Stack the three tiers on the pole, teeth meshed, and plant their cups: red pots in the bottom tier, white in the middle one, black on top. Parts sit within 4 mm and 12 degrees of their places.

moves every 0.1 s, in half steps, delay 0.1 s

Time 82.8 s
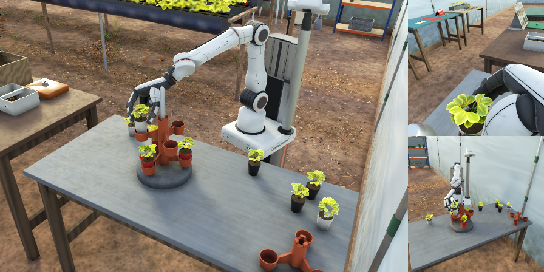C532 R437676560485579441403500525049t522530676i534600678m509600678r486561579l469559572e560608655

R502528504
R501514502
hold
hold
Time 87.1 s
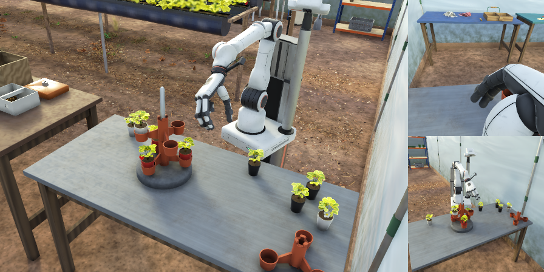C532 R520667543533586461423500436080t521516677i534617678m509617678r486557594l470556584e580610679

R581518427500472500500
R581518427500474500500
R582520424499474498500
R581522427497474499500
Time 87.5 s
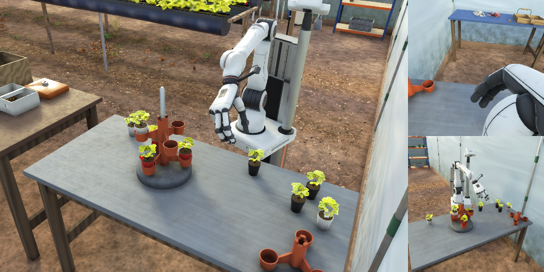C532 R538671528539587470438500422080t521516677i534617678m509617678r486557594l470556584e573608671

R581524427498474501500
R582522429498476501500
R585526430499476498500
R584528432499476498500
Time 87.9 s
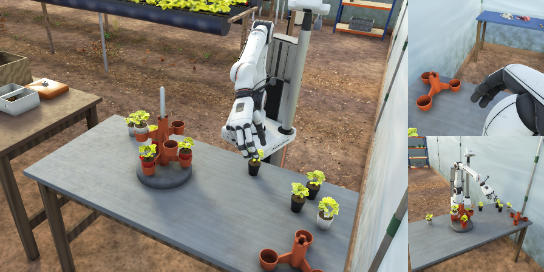C532 R559677511543588480457501410080t521516677i534617678m509617678r486557594l470556584e567608654

R586528432498476501500
R586530433498478501500
R584532439497480499500
R586536442497482499500
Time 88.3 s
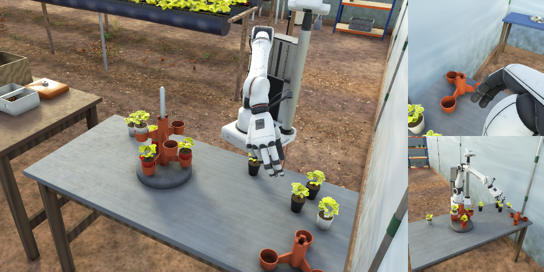C532 R575683498545589488471501404080t521516677i534617678m509617678r486557594l470556584e565610642

R589540443498482501500
R590544447498482501500
R586546453497486499500
R585550460497490499500
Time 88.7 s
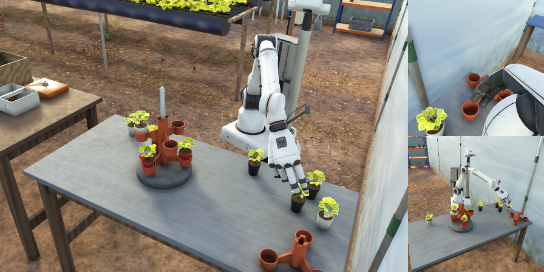C532 R594692486545589494485501401080t521516677i534617678m509617678r486557594l470556584e567615627

R570548471497494499500
R553540481
R531524491
R512508497499500498500
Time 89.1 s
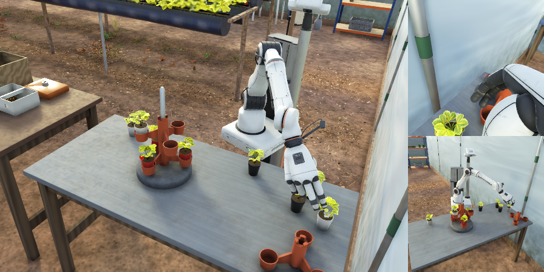C532 R608702480545589495489500401080t521516677i534617678m509617678r486557594l470556584e571620616

hold
R501498502
hold
R503508503
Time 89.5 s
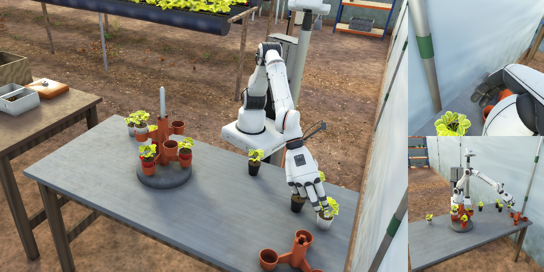C532 R608702480546589496490501401080t521516677i534617678m509617678r486557594l470556584e571620616

R510524502
R516542502
R522554499
R524560500t500507500i500495500m500495500
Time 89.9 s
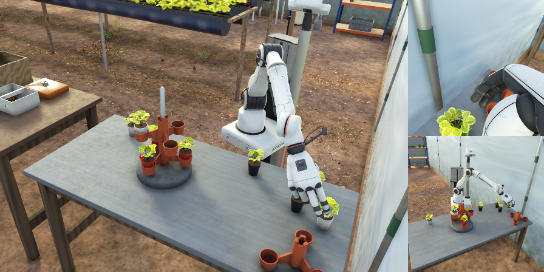C532 R611711480546589496490501401080t521516677i534617678m509617678r486557594l470556584e572622613

R528558499
R527550501i500495500
R522542501t500503500i500496500m500495500
R512524501i500498500m500499500r500500499
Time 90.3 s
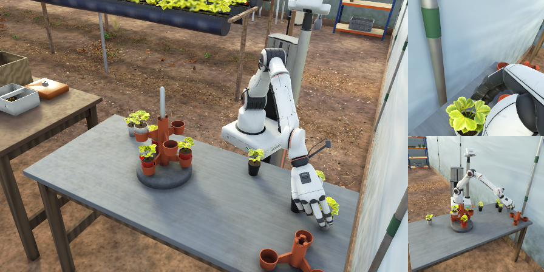C532 R617721480546589496490501401068t521523677i534612678m509613678r486557594l470556584e574625610

R505508502t500501500i500498500m500499500r500501500
Rt500501500m500499500r500501500
Rt500505500i499497500m500497500r500500498l500500498
Rt500501500i500499500m499500500r500499500l500499500
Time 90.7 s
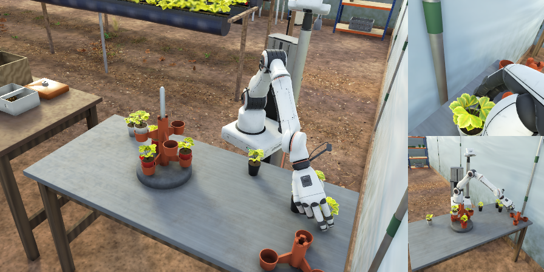C532 R618724479546589496489501401063t521525677i534609678m509610678r486558593l470556584e575626609

Rt500504500i500495500m500496500l500500501
Rt500504500i500495500m500496500r500500501
Ri500495500
Rt500504500i500495500m500496500
